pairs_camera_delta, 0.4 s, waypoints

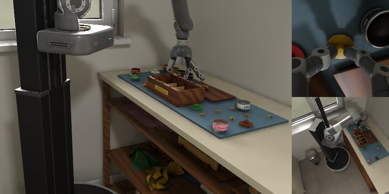R 175 -103 1732, -4 94 33, 100 1 10, 9, tips 0 -17 175, 30 114 166, 0 15 177, -30 117 164. Base. Camera 516, 4 -94 -33

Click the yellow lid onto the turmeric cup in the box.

position x=+0 y=-40 z=+2 rotation rx=+0.0 ry=-0.5 rz=-0.2 grip=-9 thumb thumb_x=+0 thumb_y=+15 thumb_z=-6 index index_x=+0 index_y=-8 index_z=+5 middle middle_x=+0 middle_y=-25 middle_z=-11 ring ring_x=+0 ring_y=-13 ring_z=+9
